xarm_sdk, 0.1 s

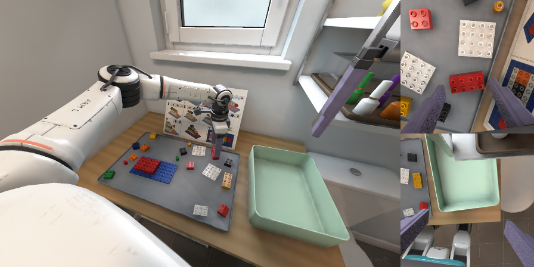R 426 -112 359, 0 0 -100, 0 -100 0, 128. L 557 213 57, 0 0 -100, 80 60 0, 74. Base. Head 31 40. Camera 142 44 513, 65 40 -64, 52 -85 0
right.set_servo_cartesian([426.2, -111.8, 358.7, -180.0, 0.0, 0.0])
right.set_gripper_position(850)
left.set_servo_cartesian([556.8, 212.6, 56.7, 179.9, -0.1, 126.7])
left.set_gripper_position(495)
base.move(0.0, 0.0, 0.0)
head.move(31.4, 40.0)

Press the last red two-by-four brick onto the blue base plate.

left.set_servo_cartesian([556.8, 212.6, 50.7, 179.9, -0.1, 126.6])
